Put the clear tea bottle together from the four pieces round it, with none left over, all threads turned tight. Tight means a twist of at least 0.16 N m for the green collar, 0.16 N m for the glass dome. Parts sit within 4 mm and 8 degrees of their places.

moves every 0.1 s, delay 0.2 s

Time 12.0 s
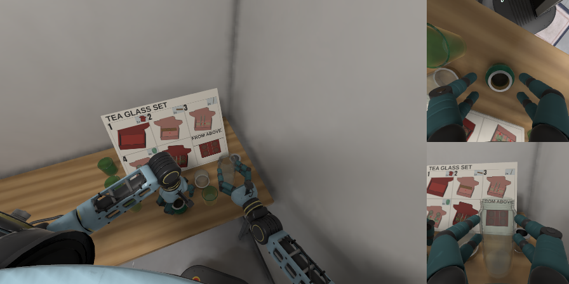C553 R509648332458507591591500542055t519464631i519535631m481535631r481464631e562615217 L462662312500600500430500429068t519542631i519458631m481458631r481542631e399606260 E516552

R500511498
hold
hold
R497500498
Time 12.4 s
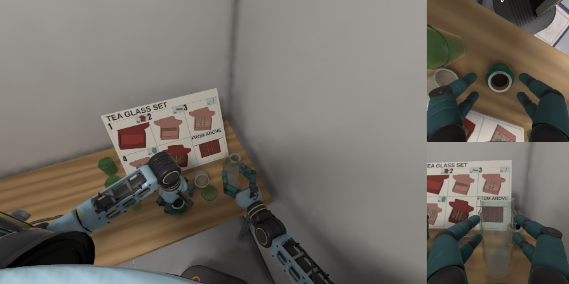C553 R511652332459507591591500541055t519464631i519535631m481535631r481464631e562615218 L461662312500600500430500429068t519542631i519458631m481458631r481542631e398606260 E516552

hold
R498500498
hold
R498501498501500500500
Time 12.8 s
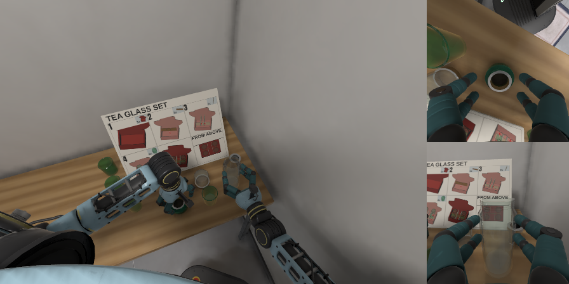C553 R511652332459507591591500541055t519464631i519535631m481535631r481464631e562615218 L462662312500600500430500429068t519542631i519458631m481458631r481542631e398606260 E516552

R498502496503500501500
R499503495505500502500
R499503494505500502500
R499503495504500501500
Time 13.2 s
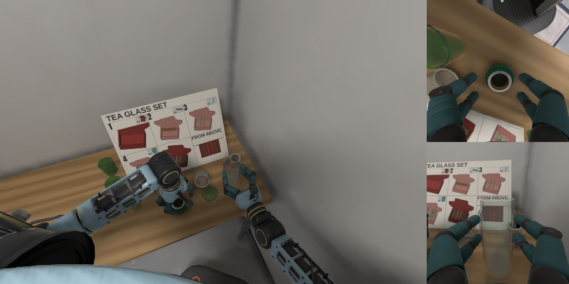C553 R511652331459503591591500541055t519464631i519535631m481535631r481464631e562615219 L461662312500600500430500429068t519542631i519458631m481458631r481542631e398606260 E516552

hold
R498501497501500500500t500513498i500478496m500479496r500521496
Rt499500500i500499500m500501500r500501500
Rt500498500i500502500m500502500r500498500
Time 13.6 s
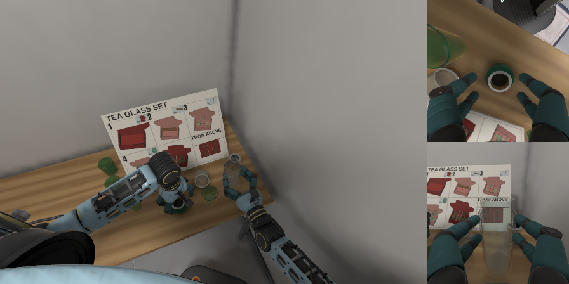C553 R512653330459500591591500541055t519464631i519535631m481535631r481464631e563615219 L461662312500600500430500429068t519542631i519458631m481458631r481542631e398606260 E516552

R498501498t500496500i500504500m500504500r500496500
Rt500490500i500510500m500510500r500490500
Rt500490500i500510500m500510500r500490500
Rt500495500i500507500m500507500r500494500
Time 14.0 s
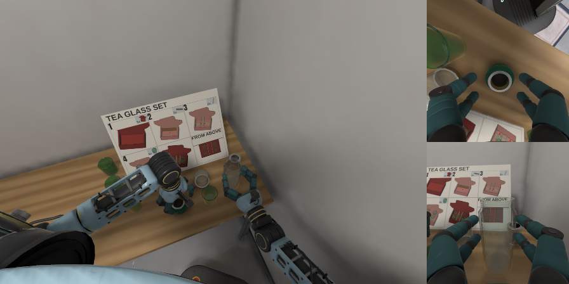C553 R512653330459500591591500541065t518458631i519540631m481540631r481459631e563615219 L461662312500600500430500429068t519542631i519458631m481458631r481542631e398606260 E516552

Rm500502500
hold
hold
hold
